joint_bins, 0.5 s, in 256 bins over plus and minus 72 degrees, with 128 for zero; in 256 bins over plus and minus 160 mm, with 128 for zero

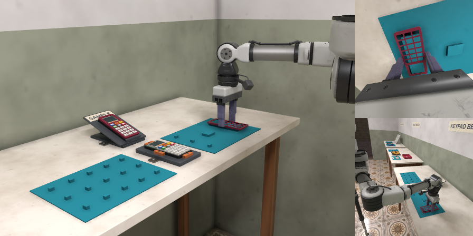R joints 79 89 -91 98 89 -89 -163, 696 -262 25, 0 0 -100, -3 100 0, 58. Torso joints 600. Base. Camera 75 740 386, 61 -74 -29, -77 -64 -1

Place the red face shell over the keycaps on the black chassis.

126 133 132 133 133 125 136 127 126 128 128 128
